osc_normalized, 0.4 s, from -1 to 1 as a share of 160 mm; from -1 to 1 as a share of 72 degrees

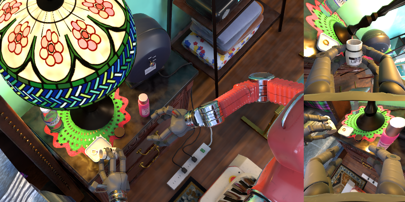R 507 137 123, 58 51 -64, 54 -82 -16, 71, tips 18 -45 147, 18 43 147, -18 43 147, -18 -43 147. L 565 312 108, 80 -56 -20, -16 -53 84, 30, tips 19 22 146, 18 -24 146, -18 -27 146, -18 25 146. Camera 141 517 1589, 28 -28 -92, -74 -68 -2

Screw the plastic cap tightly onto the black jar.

[0.405, 0.268, -0.295, -0.089, -0.053, -0.079, -0.02, 0.000, 0.019, -0.003, 0.000, -0.039, 0.000, 0.000, -0.039, 0.000, 0.000, 0.039, 0.000, -0.144, -0.035, -0.068, 0.408, -0.330, -0.067, 0.77, 0.000, 0.000, 0.000, 0.000, 0.000, 0.000, 0.000, 0.000, 0.000, 0.000, 0.000, 0.000]
